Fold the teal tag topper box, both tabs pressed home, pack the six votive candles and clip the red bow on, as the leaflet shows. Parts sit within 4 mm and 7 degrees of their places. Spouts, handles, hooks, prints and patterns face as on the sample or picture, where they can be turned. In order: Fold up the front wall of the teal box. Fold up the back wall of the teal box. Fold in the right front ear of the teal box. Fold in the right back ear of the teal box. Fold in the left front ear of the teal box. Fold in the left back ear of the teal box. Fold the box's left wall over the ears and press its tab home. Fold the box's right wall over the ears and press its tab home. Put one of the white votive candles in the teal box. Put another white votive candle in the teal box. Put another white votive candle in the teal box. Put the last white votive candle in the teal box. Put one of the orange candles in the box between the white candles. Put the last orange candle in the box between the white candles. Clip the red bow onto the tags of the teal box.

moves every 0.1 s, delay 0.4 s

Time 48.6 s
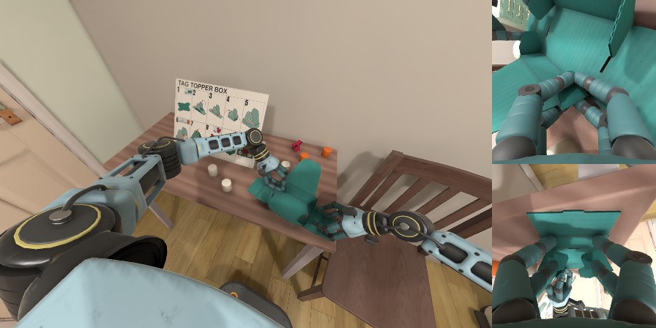C548 R563636306445574538443500418044t518470631i519530631m481531631r481470631e620568218 L534636340555571456422563502000t519507630i519494630m481491630r481504630e442580322 E527548

L463493515516515499500
L465496503519513499500
L466500492520513498500t500502501i500498501m500501501r500501501e459488494
L467503483520513498500m500502501
L473506482517511498500r500501501
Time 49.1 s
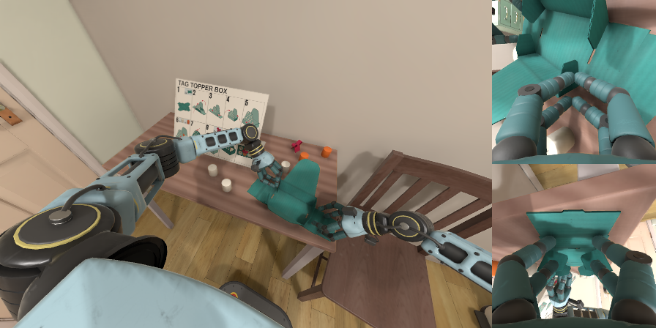C548 R563636305445574538443500418044t518470631i519530631m481531631r481470631e619568218 L526635345552572454424563513000t519507630i519494630m481491630r481504630e440579322 E527548

Ri500498499 L482509487t500499500i500500501m500503499
L492512493i500501500m500503499r500499500
L497514497t500498500i500502500
L500512499t500499499i500505497m500507497r500493497
Ri500497500 Lt500491495i500517490m500518490r500481490
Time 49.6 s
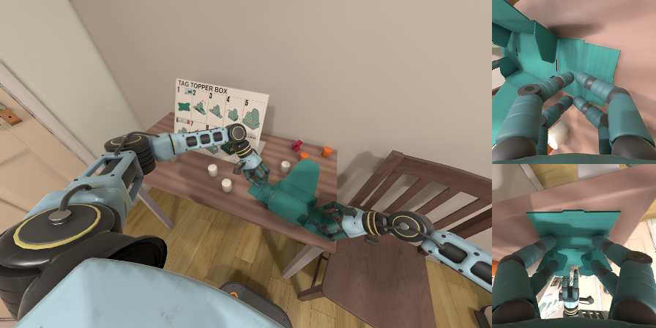C548 R563636306445574538443500418044t519470631i519530631m481531631r481470631e620568218 L513635343547582467430557542000t519509631i519492631m481492632r481506631e425575320 E527548

Lt500484490i500527482m500528481r500472481
Lt500483490i500528481m500530480r500471480
Ri500497501
hold
Lt500483491i500528482m500530480
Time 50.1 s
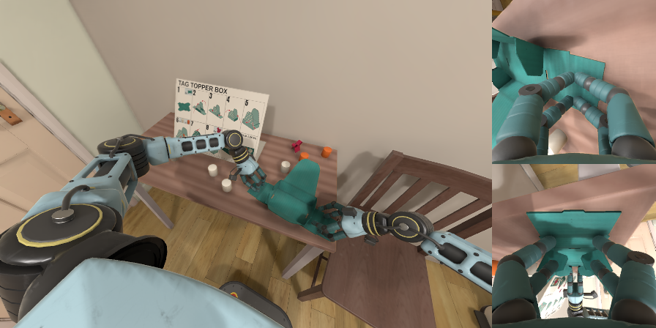C548 R563636306445574539443500418044t519470631i519530630m481531631r481470631e620568218 L511639342546583469431556546000t519506630i519495630m481493631r481505631e423576319 E527548

R501499498499500500500t501486500i500511501m500511500r500488500 Lt500486493i500524485m500527484r500475484
R503487498499500499500t501471499i500526500m500523500r500476500 Lt500488494i500522487m500524486r500478486
R503482498498500498500t502454495i500544497m500534500r500466500 Lt500489495i500520489m500522488r500480488
R502483498t500458488i500545489m500538492r500462492 L500501499t500490496i500518491m500521489r500481490
R500492499498500498500t499466483i500540482m500541483r500459483 Lt500491496i500517491m500520489r500482490
R499499500498500498500t499479486i500527483m500532482r500468482 Lm500519490r500483491
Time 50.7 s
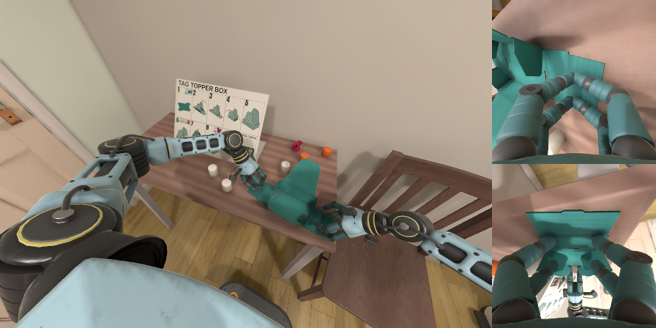C548 R563636305445574538443500418045t519469631i519530631m481532631r481468632e620568218 L511639342546583469431556546000t519505629i519496630m481494631r481504630e423576319 E527548

R497504501498500497500t499489492m500520487 Li500516491
R495508502 Lt500492497i500516492m500518491r500484492
R492512504499500497500
R489517506498500497500i500501499
R487517509498500497500 Li500515492
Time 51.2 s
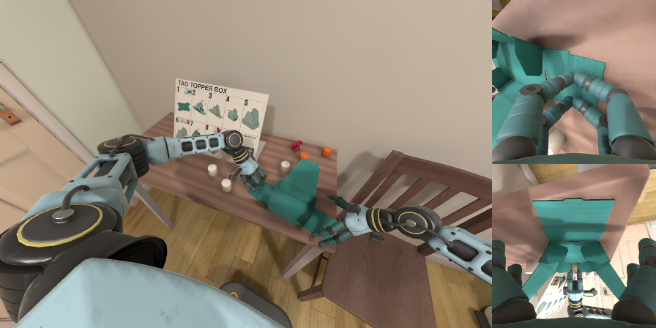C549 R563632305447577536443499418112t519410617i519587619m481584620r481416621e620565217 L511639341546583469431556546000t519506629i519495630m481493631r481504630e422576318 E527548

R484513510498500497500
R482508511499500497500 Lm500518491r500485492
R482504512499500497500
R485501510t500512508i500487508m500487508r500513508e493498520
R490499506
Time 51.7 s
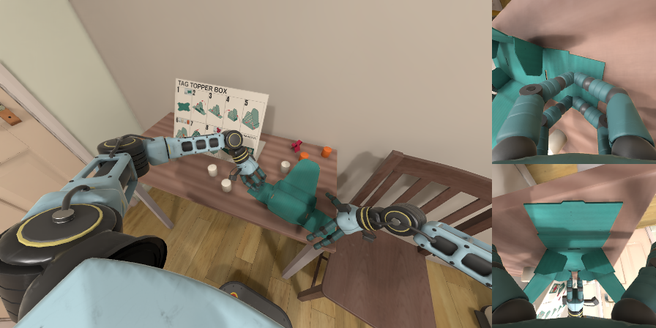C549 R561637307450579534443499418112t518406614i519593614m481591615r481407614e618567223 L511639341546583469431556546000t519505630i519495631m481493631r481504631e422576318 E527548

R495497502500500501500t500512507i500487508m500487508r500513508
R499497500501500502500t500511507i500488508m500489507r500512508
R500497499t500511507i500489508m500487508r500512508
R501497499502500502500t500513508i500488508m500500501r500512508
R501497499t500513505i500486505m500503498r500498498
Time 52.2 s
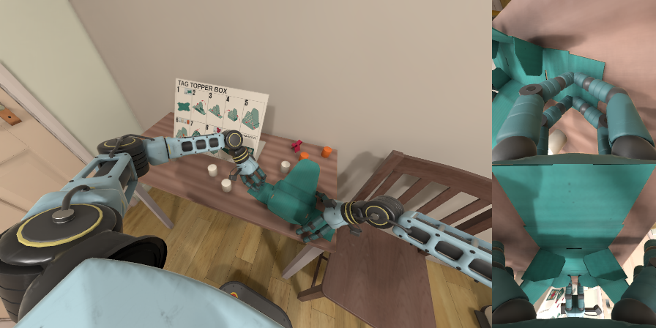C549 R554639311452582533443500418112t518415620i519585620m481584620r481415619e616567230 L511639341546583468431556546000t519505630i519495631m481493631r481504631e423576318 E527548

R501497499501500502500t500513503i500485502
R500498498501500502500t500511501i500486501
R500498498501500502500t500513501i500487501r500497498
R500498498501500502500t500511500m500498501r500501500
R501497499501500502500t500504501i500493501m500490505r500509504
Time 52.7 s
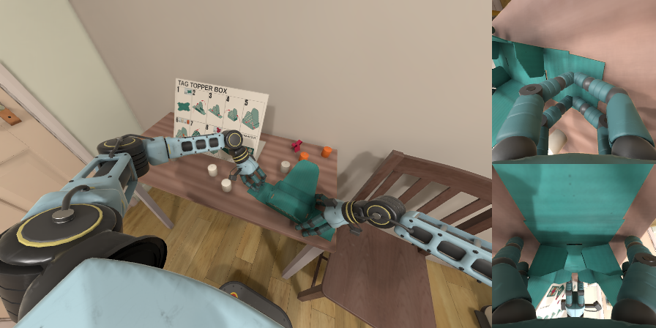C549 R554638311450580534443500418112t518432630i519569630m481575626r481428628e616567229 L511639341546583469431556546000t519505630i519495631m481493631r481504631e422575318 E527548

R501497499501500502500t500507501i500487501m500481508r500518508
R501497499502500502500t500510501i500482501m500477509r500522509
Rr500518507
R500498499502500502500t500512499i500484498m500481505r500519506
R500498499t500511498i500485497m500483502r500517503
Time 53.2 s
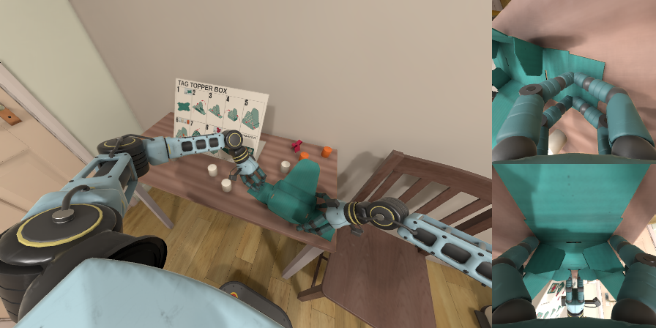C549 R555637311449578535443499418087t518448631i519552632m481576625r481424625e617567228 L511639341546583469431556546000t519505630i519495631m481493631r481504631e422576318 E527548

Rt500494499i500511498m500502497r500498498
Rt500489500i500517500m500500496r500503497
Ri500517500m500497496r500504496
Rt500495500m500493497r500509497 L500499499
Rr500509497
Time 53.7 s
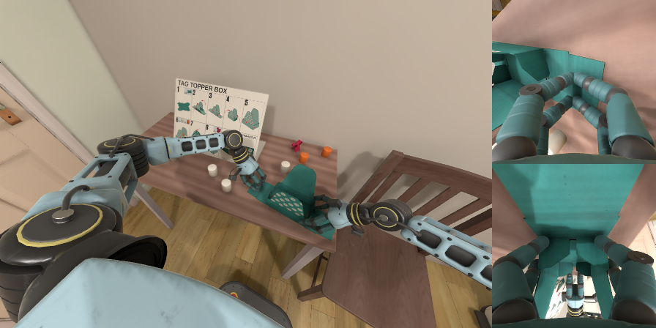C549 R555636311447576537443500418051t518463631i519531631m481551634r481447634e617568226 L511639341546583469431556546000t519505630i519495631m481493631r481504631e422575318 E527548

Rm500494499r500509498
Rm500493500r500509499
Rm500491501r500509501
hold
Rm500490502r500510502 L500501499
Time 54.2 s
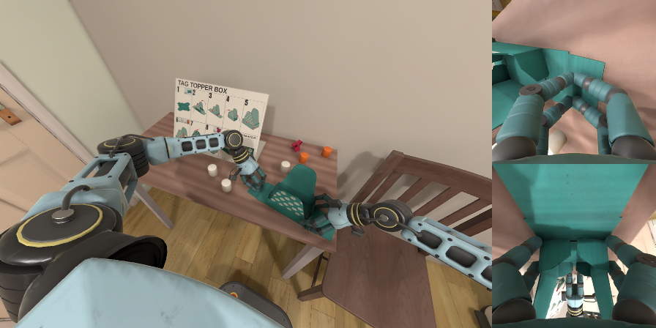C549 R555636311446576537443500418079t518452631i519547631m481552629r481448629e617568226 L511639341546583468431556546000t519505630i519495631m481493631r481504631e422575318 E527548

Rm500489502r500510502
Rm500488502r500511502
Rm500488502r500511502 L500502499501501500500
R500500499m500487502r500512502
Rm500486502
R499500499501500500500m500486502r500513502
Rm500486502r500514502 L500501499499500499500m500517491
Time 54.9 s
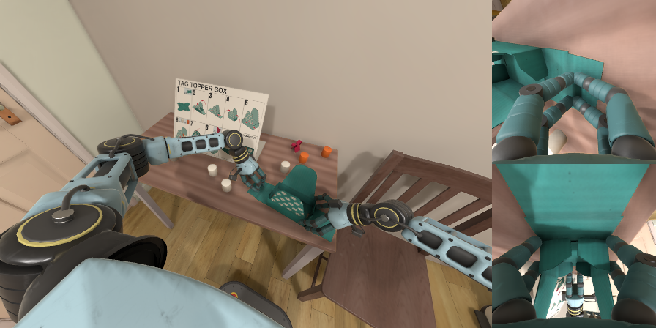C549 R555635311446576537443500418079t518452631i519548631m481551630r481449630e617568226 L511639341546583469431556546000t519506630i519495631m481493631r481504631e422575318 E527548

R499500500501500501500m500485502 L496495502498500497500t500498498i500509495m500511494r500491495
R498500500501500501500m500485501r500515501 L491488506496500494500t500508500i500496499m500497498r500505499
R499500500501500501500m500484501r500516501 L486480509494500491500t500515501i500485500m500486500r500516500
L484475510493500489500t500514501i500483501m500485500r500517500
Rm500483500r500517501 L482474511492500489500m500488501r500513501
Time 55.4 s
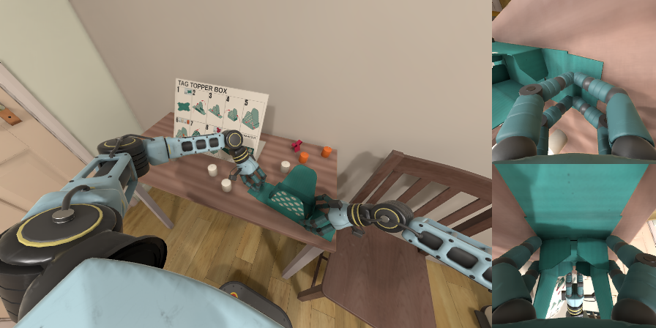C549 R555635310446575538443500418079t518452631i519548631m481551631r481449631e617568225 L510639341547582468432557547000t519506630i519495631m481493631r481504631e422576318 E527548

L480475513492500489500
Rm500482500r500518501 L478478515492500489500
Rr500519500 L476479516492500489500
Rm500482500 L476480516493501488500r500501500
Rm500481500r500520500 L476481515493500489500
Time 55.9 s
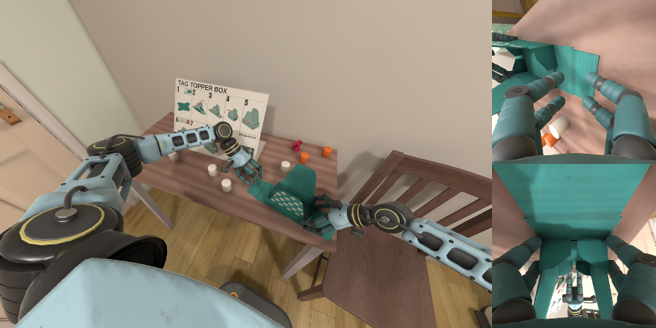C549 R555636310445574538443500418079t518452631i519548631m481550631r481449631e617568225 L505631345556574462439568542026t519521631i519479631m481480631r481520631e418575316 E527548

R501495499503499504500 L483485509494499490500
R503490499505498508500m500480500r500520500 L490489502494498491500
R505486499507497511500r500521500 L497493496495498493500
R506484499509497513500m500480500 L500495493495497493500
R506484499509497513500m500479499 L501496492496497493500
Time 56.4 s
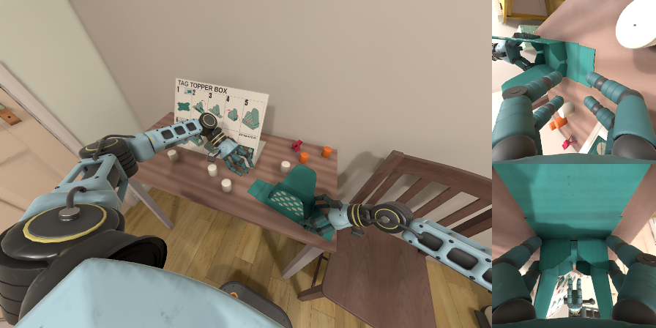C549 R555635310445574538443500418079t518452631i519548631m481551631r481449631e617568225 L496623351566560455451580534028t519522631i519478631m481478631r481522631e416574315 E527548

R505484499509497513500r500522499 L501496491496497493500
R505484500509497513500m500479499 L501496492496497493500
R504484500509497513500m500479499 L501496492496497494500
R503488500507498510500r500522499 L501497494497498495500
R502492500m500478499
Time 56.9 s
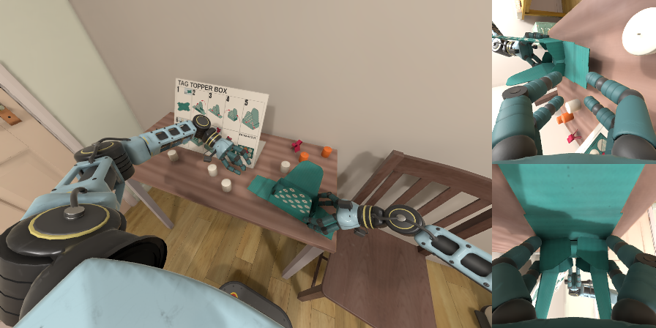C549 R556630311433561542446500416079t518452631i519548631m481550631r481450631e618572219 L495620350573550454458587527028t519522631i519478631m481478631r481522631e414575313 E527548

Rr500522499
Rm500477500r500523499
hold
Rm500476500
hold
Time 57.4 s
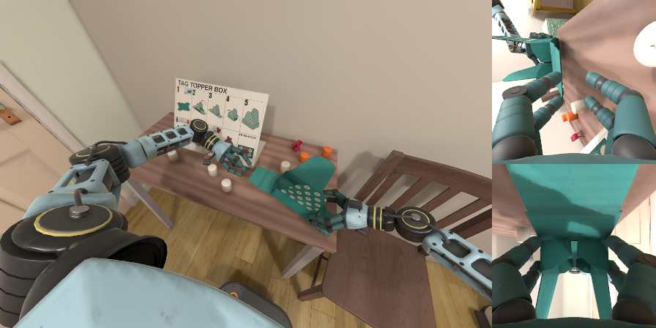C549 R557625311425548545449500414079t518452631i519548631m481550630r481451631e617576215 L496619348578543454464591522028t519522631i519478631m481478631r481522631e411576312 E527548

hold
Rm500476500r500524499 L500499498
Rm500475499
hold
L500499498
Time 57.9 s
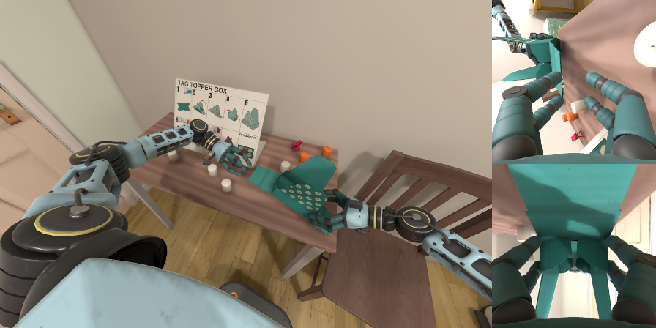C549 R557625311424547545449500414079t518452631i519548631m481550631r481451631e617577215 L496619348578542454464591522028t519522631i519478631m481478631r481522631e411576311 E527548

hold
Rm500474499r500525499
hold
hold
hold
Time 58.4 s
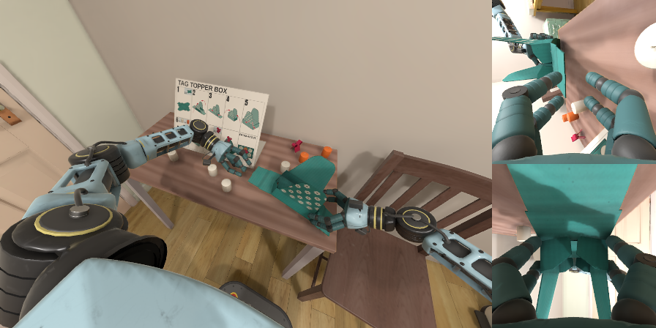C549 R557625311424547545449500414079t518452631i519548631m481549631r481451631e617577215 L496619348578542454464591522028t519522631i519478631m481478631r481522631e411576311 E527548

Rm500474499 L499514499498500496500e507506502
L500528498496500493500
R500500499m500474499r500526499 L506532495
Rm500474499 L513526491498499496500
L518516488
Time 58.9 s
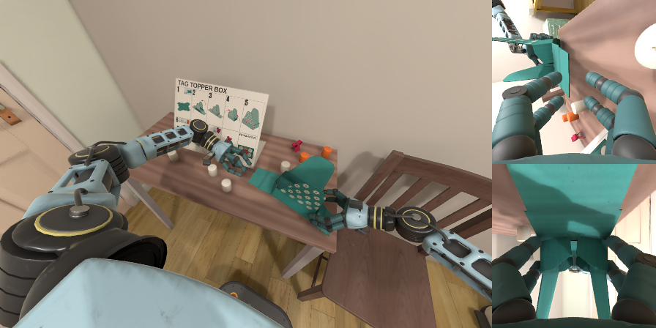C549 R557625311424547545449500414079t518452631i519548631m481549631r481451631e617577215 L496619348578541454465591522028t519522631i519478631m481478631r481522631e411577311 E527548

L520508486
Rm500474499r500526499 L517496488
L514488490
Rr500527499 L515489490
L517495489501500501500
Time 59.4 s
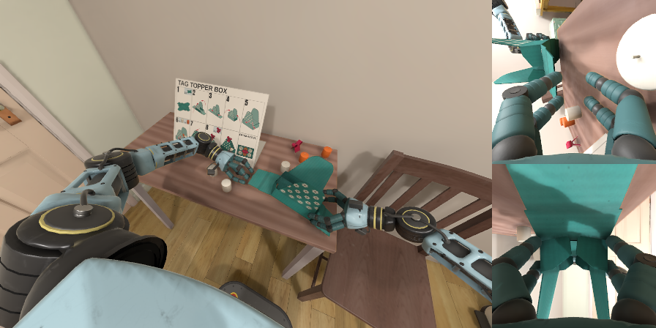C549 R557625311424547545449500414079t518452631i519548631m481548631r481451631e617577215 L500629345581535453470594518028t519522631i519478631m481478631r481522631e415582311 E527548

R498504500499500498500m500473499 L515500490503500504500
R498507500497500496500 L512501492505500508500i500498501m500498500
R498510500496500494500 L509501494507500512500
R498511500496500493500 L507501495508500514500m500497501e499486506
R497512500496500493500r500528499 L506501495508500514500i500497501
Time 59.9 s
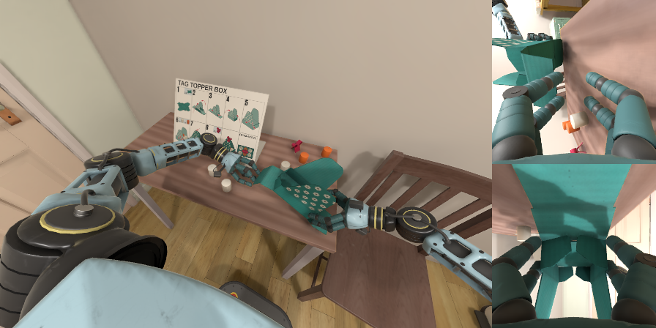C549 R558625311424547545449500414079t518452631i519548631m481549631r481451631e617577215 L506627342581536453469593519027t519522631i519479630m481479631r481522631e415582311 E527548

R497512500496500493500 L506501495509500514500
R497511501496500493500 L506501495509500514500
R497512500495500492500 L507501495509500514500
R497512501495500492500 L509501494508500515500
R497513501495500492500m500471499 L509501494508500515500
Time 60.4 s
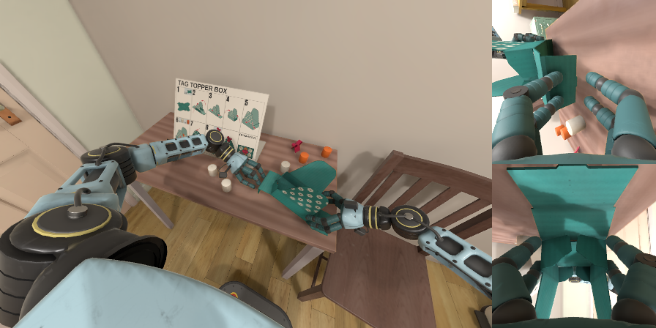C549 R557629311428555543449500414079t518452631i519548631m481548631r481451631e617576217 L509628340574553457455585527027t519522631i519479631m481478631r481522631e415578313 E527548

R497513501496500492500r500530498 L510501494508500515500i500496501m500496501
R496512501496500493500m500469498 L511501493509500515500i500495501
R495509501497500494500m500467498r500533498 L514497490509500514500i500493501m500494501
Rm500466498 L517493488508501513500i500492502m500492502
Rm500464498r500536498 L520492486508501514500i500490502
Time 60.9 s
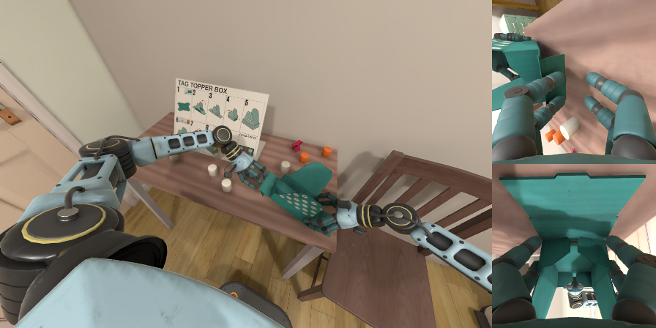C549 R557634312434564539449500414079t518452631i519548631m481552631r481449631e617574221 L511629339562570464440571535025t519522631i519481631m481481631r481522631e416574315 E527548

Rm500465498r500535498 L519492487509500515500m500492501
Rr500535497 L518494489510500516500i500500499m500500499
Rm500465497 L516496489510500516500i500503499m500503499e529490513
Rr500536497 L514500491510500516500i500504499e530491512
L512503492509500515500i500503500m500503500e529493510
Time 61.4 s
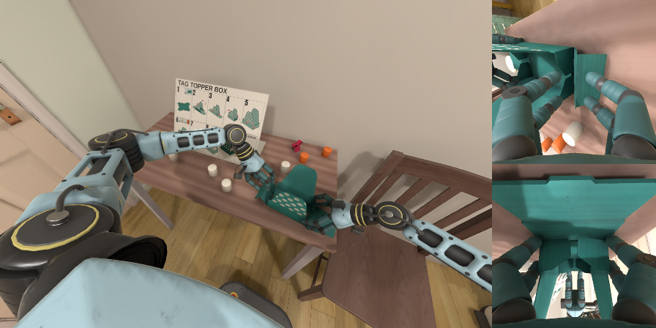C549 R556637312438569537449500414080t518452631i519548631m481550631r481449631e616573224 L516628335547584472428555543031t519522631i519475632m481475632r481522631e420572318 E527548

Rt501500500m500464497 L510506493508500514500e529496508
Rt501493500i500507501m500470500r500531500 L509507494507500512500e526498506
Rt501490499i500511500m500472501r500528501 L508509495507500511500e527498505
Rt500489499i500511500m500473502r500527502 L508511495507500511500
Rt500492500i500508500m500474502r500526502 L507513495507500511500
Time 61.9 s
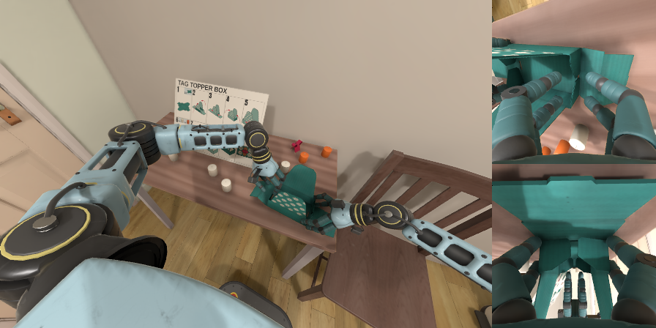C549 R556636312438569537449500414080t518452631i519548631m481550631r481449631e616572225 L522627332528595483419533548028t519522631i519477631m481477631r481522631e431568323 E527548

Rt500499501i500502500m500475502r500525502 L506515496507500511500
Rt500503501i500498500m500476501r500523501 L503518497506500509500
Rm500477501r500522501 L502518498505500507500t500496501i500505500m500505500r500495500
Rm500479501r500521501 L499513499
Ri500499500m500480501r500520501 L498507500501500501500t500496500i500505500m500505500r500495500
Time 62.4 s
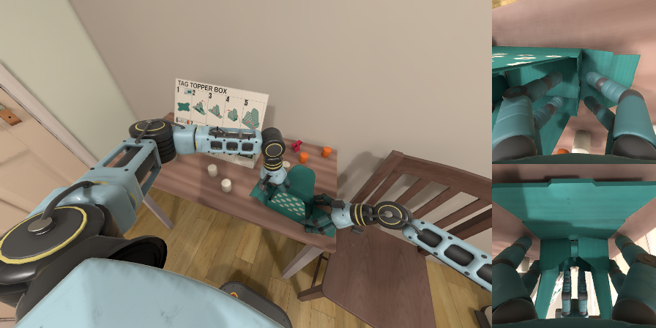C549 R556637312438569537449500414104t519439631i519560631m481551633r481449633e616572225 L525632331513599492415515551028t519522631i519478631m481478631r481522631e441568325 E527548

Rm500481501r500519501 L497502501500500499500t500494500i500505500m500505500r500495500
Rm500482501r500518501 L496501501499500498500t500495500i500505500m500505500r500495500
Rm500483501r500517501 L496500501499500498500t500495500i500505500m500505500r500495500
Rm500484501r500515501 L496499501499500498500t500495500i500505500m500505500r500495500
Rm500485500r500514500 L497499501499500498500t500495500i500505500m500505500r500495500
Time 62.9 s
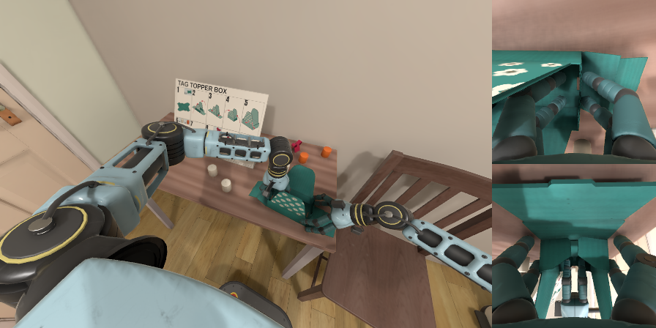C549 R556637312438569537449500414098t519443631i519557631m481551633r481449633e616572225 L525637330505600497414506551018t519517631i519483631m481483631r481517631e447569325 E527548

Rm500486500r500513500 L497499501499500497500t500495500i500505500m500505500r500495500
Rm500487500r500512500 L496499501498500497500t500501500i500505500m500505500r500495500
Rt500494499i500506499m500495502r500504502 L496499501498500496500i500505500m500505500r500494500
Rt500494500i500506500m500497503r500502503 L496499501497500496500t500496498i500503498m500504498r500496498
Rm500499503r500500503 Lt500491497i500509495m500509495r500490495
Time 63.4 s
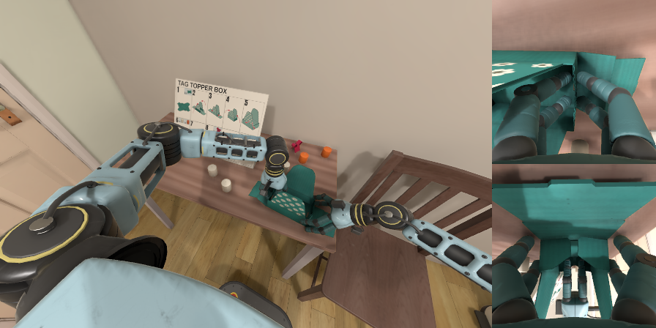C549 R556637312438569537449500414098t519443631i519557631m481551632r481449633e616572224 L524637331508600496414509551004t519510631i519490631m481490631r481511631e445570325 E527548

Rm500501502r500499501 L498499501498500497500t500488495i500515492m500515491r500485491
Rm500502501r500497500 Li500515492m500516492r500485492
Rm500503500r500496499 L499499500i500515492
Rm500504499r500495499
Rm500505498r500495498
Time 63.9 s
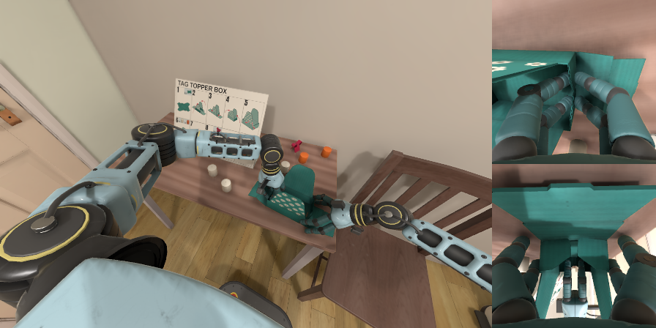C549 R556637312438569537449500414109t519437631i519563631m481553634r481446634e616572224 L523637331512599493415514551000t519507630i519493631m481493631r481507631e441570325 E527548

Rm500506497r500495498
Rm500505498r500496498
hold
R499499500m500502499
L499500500
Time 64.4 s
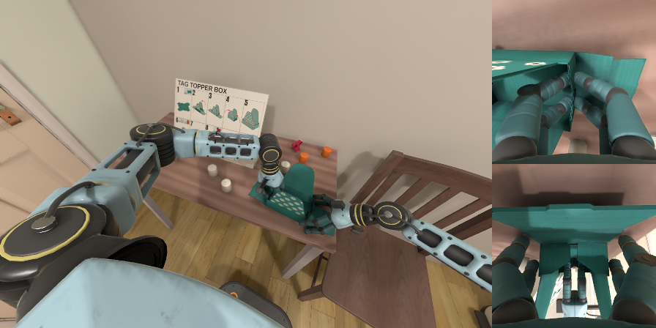C549 R556637312438569537449500414110t519437631i519563631m481559633r481441633e616573224 L523637332514599492415516551000t519506630i519493630m481493631r481506630e440570325 E527548

hold
hold
hold
R498498500499500499500t500505500i500494500m500494500r500506500 L499499499
R497497501498500497500t500511500i500488500m500488500r500512500
R497497502497499495500t500511500m500488500r500512500
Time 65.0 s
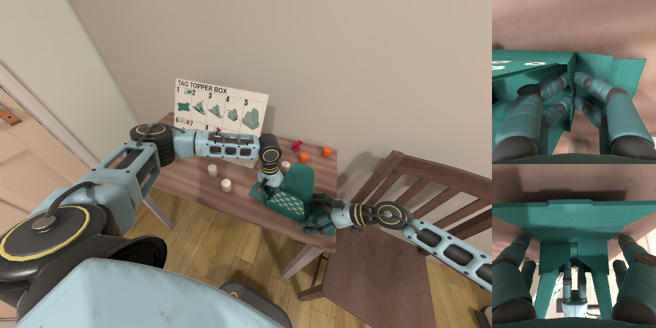C549 R556637312438569537449500414110t519437631i519563631m481563631r481437631e616573225 L523637332514599492415516550000t519506630i519493630m481493631r481506630e440570324 E527548

R497497502497499494500t500503500i500499500m500499500r500501500
Rt500502500i500495501m500494501r500506501
Rt500506501i500488502m500487502r500513502
R499499499t500512501i500480501m500480501r500520501
Ri500484500
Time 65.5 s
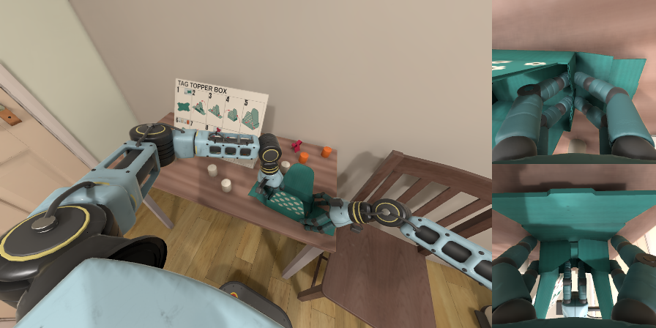C549 R555636313440572535449500414089t519447632i519553631m481553631r481447631e616571226 L522637332514599492415516550000t519506630i519493630m481493631r481506630e440570324 E527548

hold
Rt500502500i500494500r500517501 L500499499500500501500t500493497i500512494m500511494r500490495
Rt500499500i500497500m500487501r500514501 L500498499502500503500t500498499i500504498m500504498r500496498
Rt500496500i500501500m500491501r500510501 L500494499503499504500t500501500i500499500m500499500r500501500
Rt500495500i500504500m500494501r500508501 L499486499502499502500t500503500i500497500m500497500r500503500
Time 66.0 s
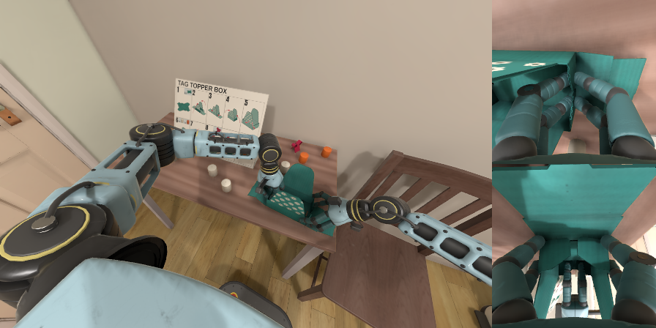C549 R555636313442574534450500414068t519457633i519541633m481551632r481448632e616570228 L522637332514599492415516550000t519506630i519493630m481493631r481506631e440570324 E527548

Rt500495499r500507500 L499478499500500499500t500505500i500495500m500495500r500505500
Rt500499500i500500499m500490501r500511501 L498472500498500497500t500506500i500494500m500494500r500506500
Rt500505500i500492500m500483501r500517501 L495470502497500495500t500507500i500494500m500493500r500507500
Ri500491500r500518501 L484471508494500490500t500510501i500490500m500489500r500510500
Rt500505500m500482500 L472475515490500484500
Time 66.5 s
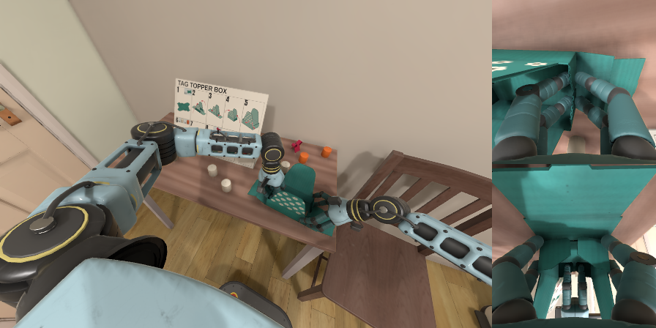C549 R555636313442574534450500414073t519453633i519543633m481552632r481448632e616570228 L522635332511599494414512550002t519509630i519491631m481491631r481509631e441569325 E527548

Rt500501500i500495500m500485500r500516500 L464479520488500480500m500494500r500506500
Rt500497500i500501500m500490501r500511501 L460482522487500478500
Rt500495500i500504500m500494501r500508501 L460487523487500477500t500501500e451498480
Rt500494500i500506500m500496501r500506501 L460490523486500477500
Rt500495499m500496500 L460493524487500477500
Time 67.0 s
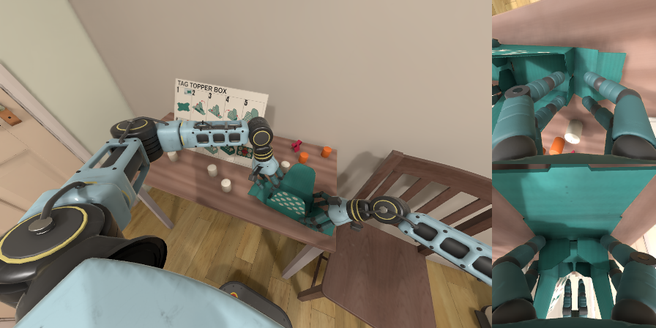C549 R555636313442574534450500414068t519457632i519541633m481550632r481448632e615570228 L517624334523596487417527549024t519520631i519480631m481479631r481520631e432566324 E527548

R500498499t500501500i500499500m500490501r500510501 L460494523487500477500
R502493498503500504500t500506500i500491500m500484501r500517501 L460495523487500477500
R503487497505500508500t500507501i500489500m500482501r500518501 L463496521487499477500
R505483496507500511500 L476499514489500480500
R506480495508500513500t500501500i500496500m500485501r500515501 L490501505491500483500
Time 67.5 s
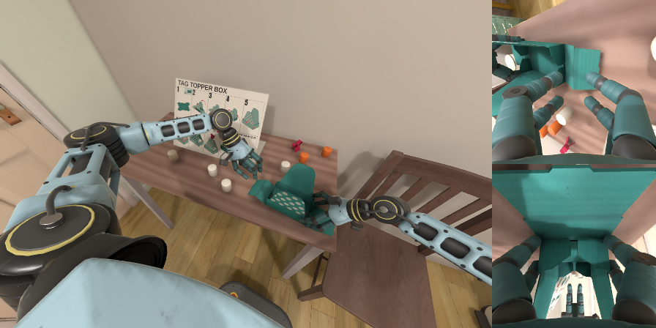C549 R555636313442574534450500414078t519451632i519545633m481552632r481448632e616570228 L501619344553579468432562540027t519522631i519478631m481478631r481522631e411566315 E527548

R506479496508501514500t500498500i500499500m500489501r500512501 L502502499492500486500
R505479496509501514500t500496500i500501500m500491501r500510501 L507503496493500488500
R505479496509501514500t500495500i500503500m500493501r500508501 L508504495493500488500
R504481497508500513500 L508504494494500489500
R503486498506500510500t500502500i500497500m500487501r500514501 L506503495495500492500
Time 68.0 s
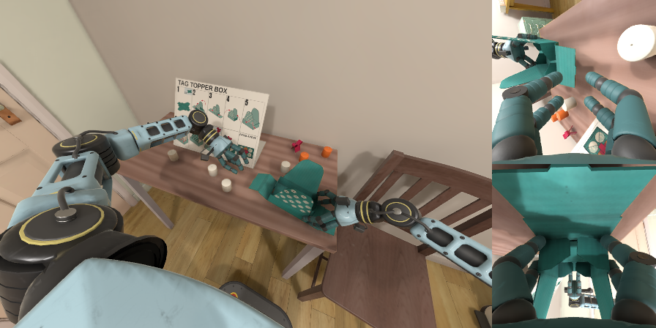C549 R556630312434564539450500414068t519457633i519541633m481551632r481448632e617572222 L493618349570558459450582529027t519522631i519478631m481478631r481522631e409569312 E527548

Rt500505500i500492500m500483501r500518501
Rt500506500 L501500498499500498500
Ri500493500
Rt500501500i500495500m500485500r500516501
Rt500497500i500499500m500489501r500512501
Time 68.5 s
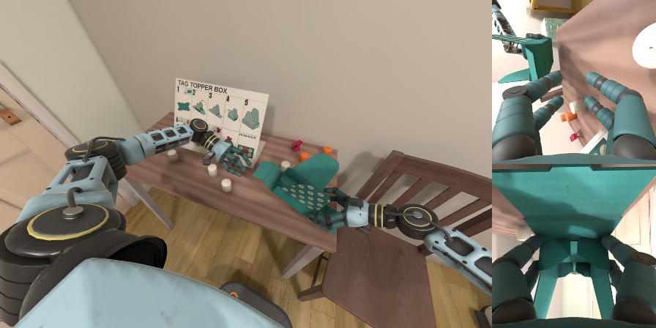C549 R557623311425548545449500414072t519454633i519542633m481551632r481448632e618575215 L496619348578543454463590522027t519522631i519478631m481478631r481522631e411573312 E527548

Rt500496500i500502500m500492501r500509501
Rt500494499i500504499m500494500r500507500
Rt500497500i500502500m500492501r500509501
Rt500502500i500496500m500486501r500515501 L501499498
Rt500506500i500491500m500483501r500518501
